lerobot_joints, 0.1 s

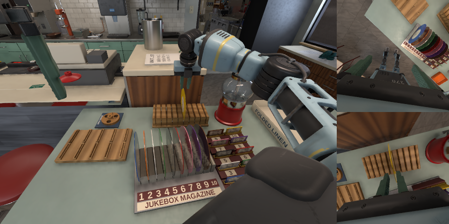R joints 115 47 -86 62 82 -91 45, 628 -438 230, 17 -10 -98, -49 -87 0, 20. L joints 138 16 -69 92 -59 115 -92, 363 49 465, 0 0 -100, 0 -100 0, 110. Torso joints 464. Base. Head -32 38. Camera 150 -45 554, 67 -42 -62, -53 -85 0
{"right_j1.pos": 114.6, "right_j2.pos": 46.5, "right_j3.pos": -86.2, "right_j4.pos": 62.3, "right_j5.pos": 81.8, "right_j6.pos": -90.9, "right_j7.pos": 44.7, "right_grip.pos": 18, "left_j1.pos": 137.9, "left_j2.pos": 16.3, "left_j3.pos": -69.4, "left_j4.pos": 91.6, "left_j5.pos": -58.7, "left_j6.pos": 115.0, "left_j7.pos": -92.5, "left_grip.pos": 100, "t1.pos": 464.0, "forward.pos": 0.0, "left.pos": 0.0, "turn_left.pos": 0.0, "pan.pos": -32.1, "tilt.pos": 38.2}

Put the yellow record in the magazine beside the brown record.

{"right_j1.pos": 113.8, "right_j2.pos": 46.0, "right_j3.pos": -86.2, "right_j4.pos": 61.1, "right_j5.pos": 81.1, "right_j6.pos": -89.6, "right_j7.pos": 44.1, "right_grip.pos": 18, "left_j1.pos": 137.9, "left_j2.pos": 16.4, "left_j3.pos": -69.3, "left_j4.pos": 91.6, "left_j5.pos": -58.6, "left_j6.pos": 115.0, "left_j7.pos": -92.4, "left_grip.pos": 100, "t1.pos": 464.0, "forward.pos": 0.0, "left.pos": 0.0, "turn_left.pos": 0.0, "pan.pos": -32.0, "tilt.pos": 38.2}
